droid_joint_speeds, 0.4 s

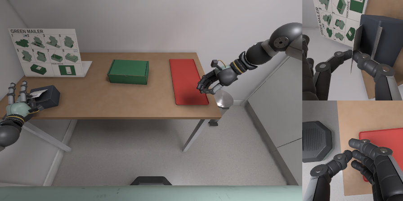R joints 106 64 -106 101 -61 32 137, 533 -246 971, 4 57 -82, 100 -3 2, 0, tips 0 -9 145, 23 3 146, 0 6 147, -23 3 146. L joints 26 97 -82 112 48 -28 83, 521 598 922, 93 30 -21, -20 -7 -98, 0, tips 0 7 144, 23 -80 145, 0 -5 146, -23 -81 144. Torso joints 687. Base. Head 0 52. Camera 129 1 1407, 61 0 -79, 0 -100 0

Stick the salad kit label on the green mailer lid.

[0.00, 0.00, 0.00, 0.00, 0.00, 0.00, 0.00, 1.00, 0.000, 0.000, 0.000, 0.000, 0.000, 0.000, 0.000, 0.000, 0.000, 0.000, 0.000, 0.000, 0.06, 0.25, 0.10, 0.20, -0.19, -0.04, 0.11, 1.00, 0.000, 0.000, 0.000, 0.000, 0.000, 0.000, 0.000, 0.000, 0.000, 0.000, 0.000, 0.000, 0.000, 0.000, 0.000, 0.000, 0.00, 0.00]
